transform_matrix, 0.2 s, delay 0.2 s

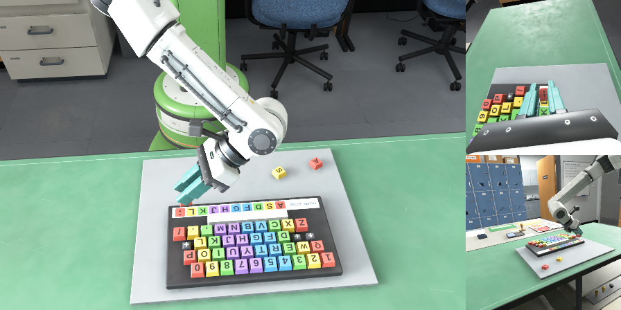R 769 -188 86, -1 -73 -68, -100 1 0, 21. Base. Camera 1290 -223 722, -67 18 -72, 26 97 0
matrix: -0.010 -1.000 -0.009 0.769 -0.682 0.013 -0.731 -0.188 0.731 -0.002 -0.682 0.086; gripper: 0.021
base: 0.000 0.000 0.000

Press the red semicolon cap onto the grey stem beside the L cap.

matrix: 0.451 -0.753 0.479 0.816 -0.512 -0.658 -0.552 -0.196 0.731 0.003 -0.682 0.087; gripper: 0.015
